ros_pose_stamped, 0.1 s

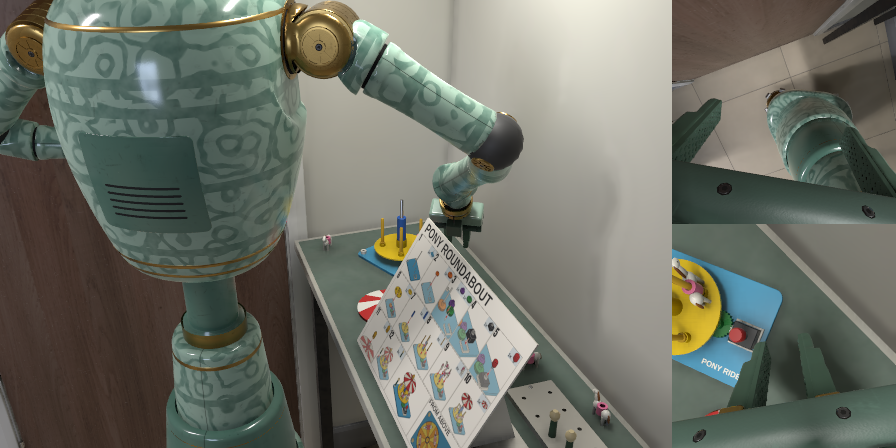R 363 -451 112, 44 -4 -90, -10 -100 0, 27. L 235 198 177, 21 -3 -98, -12 -99 0, 110. Base. Camera -1022 -480 866, 87 19 -46, 20 -98 -4
right_pose: {position: {x: 0.3628, y: -0.4506, z: 0.1124}, orientation: {x: 0.973, y: -0.047, z: 0.227, w: 0.010}}
right_gripper: {position: 0.0268}
left_pose: {position: {x: 0.2350, y: 0.1985, z: 0.1774}, orientation: {x: 0.993, y: -0.057, z: 0.106, w: 0.007}}
left_gripper: {position: 0.1100}
base: {forward: 0.0000, left: 0.0000, turn_left: 0.000}

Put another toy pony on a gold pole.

right_pose: {position: {x: 0.3307, y: -0.4838, z: 0.1122}, orientation: {x: 0.965, y: -0.145, z: 0.217, w: 0.032}}
left_pose: {position: {x: 0.2354, y: 0.1989, z: 0.1773}, orientation: {x: 0.993, y: -0.057, z: 0.106, w: 0.007}}
